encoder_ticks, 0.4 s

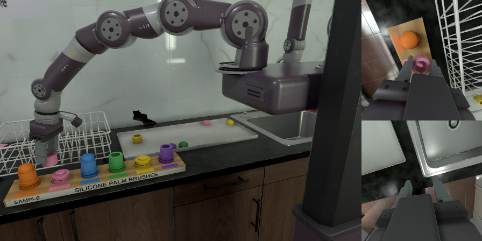R joints 6 11 48 115 -4 -2 4, 334 -216 199, 13 -1 -99, -11 -99 0, 55. L joints 64 80 8 43 1 37 -1, 322 719 107, 10 18 -98, 89 -45 1, 45. Torso joints 917. Base. Camera -492 554 451, 89 -32 -31, -34 -94 -2
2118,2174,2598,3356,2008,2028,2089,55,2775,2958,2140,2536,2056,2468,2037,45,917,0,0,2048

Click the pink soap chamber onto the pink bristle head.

2118,2174,2598,3356,2008,2028,2088,55,2775,2904,2187,2603,2057,2409,2036,31,917,0,0,2048
